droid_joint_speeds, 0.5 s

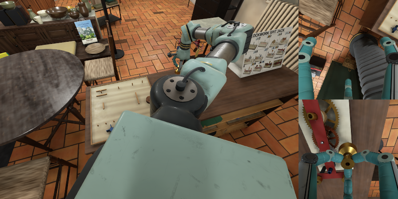R joints 90 116 -109 71 -108 85 -165, 69 -770 121, 0 0 -100, 7 -100 0, 20, tips 0 -19 132, 16 8 131, -15 8 131. L joints 112 20 -93 91 -107 115 -57, 488 56 375, 0 0 -100, 0 -100 0, 142, tips 0 82 147, 71 -41 147, -71 -41 147. Torso joints 387. Base. Head -71 53. Camera 48 -73 653, 19 -57 -80, -95 -33 0

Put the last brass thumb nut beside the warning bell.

[0.02, -0.01, -0.01, -0.02, -0.01, 0.01, 0.27, 0.96, 0.000, 0.000, 0.000, 0.000, 0.000, 0.000, -0.001, -0.002, 0.001, 0.00, -0.01, 0.00, 0.00, 0.00, 0.00, 0.00, 0.00, 0.000, 0.000, 0.000, 0.000, 0.000, 0.000, 0.000, 0.000, 0.000, -0.001, 0.000, 0.000, 0.000, 0.00, 0.00]
